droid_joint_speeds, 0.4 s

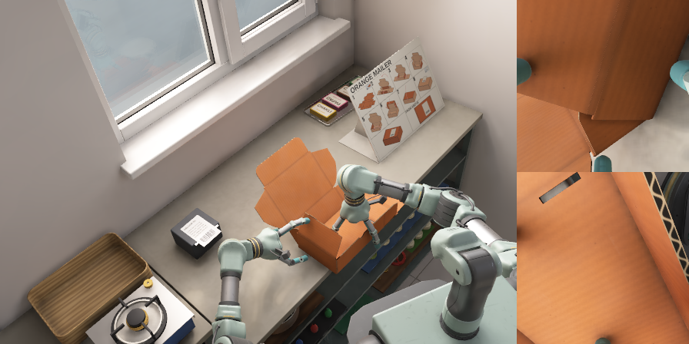R joints 68 14 -63 75 114 -133 -41, 558 -81 17, -4 -2 -100, -80 60 2, 142, tips 0 -82 147, 70 40 147, -71 41 147. L joints 44 34 -36 82 125 -77 14, 581 108 73, 19 -89 -41, -82 9 -57, 119, tips 0 67 147, 61 -35 146, -57 -33 147. Torso joints 264. Base. Camera -311 405 1291, 70 -17 -70, -35 -93 -13

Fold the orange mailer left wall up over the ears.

[0.00, 0.00, 0.00, 0.01, 0.00, 0.00, 0.01, 0.07, 0.000, 0.000, 0.000, 0.000, 0.000, 0.000, 0.002, 0.003, -0.003, -0.11, 0.10, -0.10, 0.53, -0.34, 0.23, 0.35, 0.78, 0.000, -0.093, -0.008, -0.115, 0.070, -0.019, 0.113, 0.066, -0.021, 0.000, 0.000, 0.000, 0.000]
